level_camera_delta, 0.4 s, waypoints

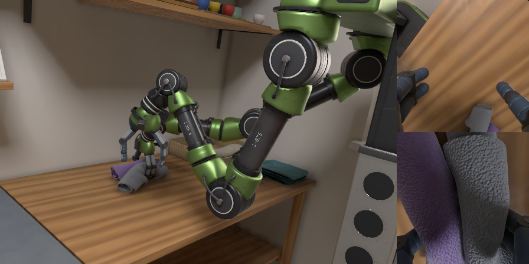R -153 510 1321, 0 100 0, 69 0 -73, 43, tips 0 -31 145, 12 29 146, -12 30 147. L -117 340 993, 5 100 -5, -100 5 8, 92, tips 0 55 146, 12 -54 147, -12 -54 147. Base. Camera 533, 3 23 97, 99 -13 0

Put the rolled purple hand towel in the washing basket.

R501491500500500500497t500502500i500499501m500498500 L500500500500500500501t500501500i500500500m500500500 B500500500
